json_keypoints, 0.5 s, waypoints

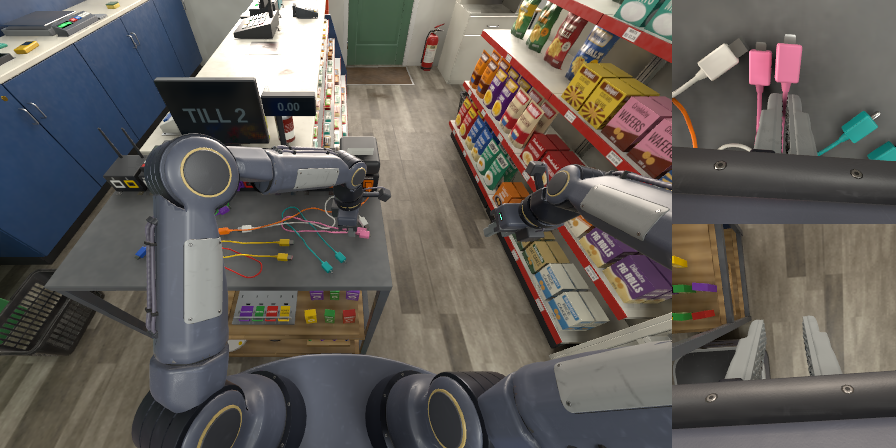R 415 -383 1010, 34 1 -94, 1 -100 0, 31. L 491 -46 910, -1 -10 -99, -99 15 0, 3. Base. Head 0 52. Camera 48 -2 1505, 62 0 -79, 0 -100 0
{"right": {"points": [373.9, -384.1, 1122.9, 414.7, -358.0, 1010.2, 415.1, -409.0, 1010.0]}, "left": {"points": [491.9, -34.5, 1029.9, 479.2, -44.8, 910.4, 502.2, -48.2, 910.5]}, "base": [0.0, 0.0, 0.000], "head": [-0.002, 0.902]}

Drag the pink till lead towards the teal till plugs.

{"right": {"points": [374.0, -384.1, 1122.8, 414.8, -358.0, 1010.1, 415.2, -409.0, 1010.0]}, "left": {"points": [420.7, -14.1, 1054.6, 404.4, -17.9, 935.1, 425.7, -30.8, 935.2]}, "base": [0.6, 0.1, -0.001], "head": [-0.003, 0.899]}
